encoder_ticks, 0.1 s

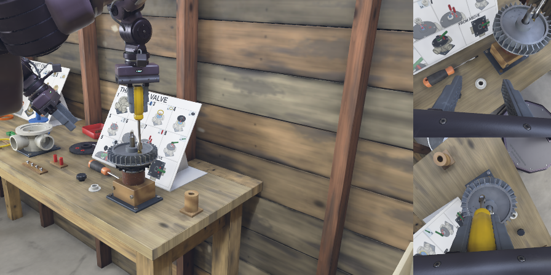R joints 116 21 -120 97 -67 22 112, 492 -85 1096, 0 0 -100, -79 61 0, 26. L joints 22 65 -38 127 -49 -22 -106, 447 135 1025, 44 -47 -77, -73 -68 0, 57. Torso joints 850. Base. Camera -314 -747 1373, 83 45 -33, 49 -87 3
3372,2286,687,3154,1281,2296,3324,26,2297,2787,1612,3492,1487,1792,843,57,850,0,0,2048

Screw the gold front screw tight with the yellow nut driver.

3403,2271,648,3163,1320,2319,3025,0,2297,2788,1612,3493,1487,1792,844,57,850,0,0,2048
